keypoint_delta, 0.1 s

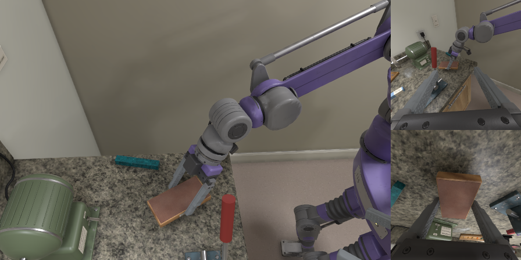R -19 620 328, -41 87 -26, 53 0 -85, 69. L 243 390 149, -65 36 67, 73 5 69, 80. Camera 666, 2 75 66, 100 -2 0

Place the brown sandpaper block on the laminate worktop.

R529505512509502511479501518 L500500500
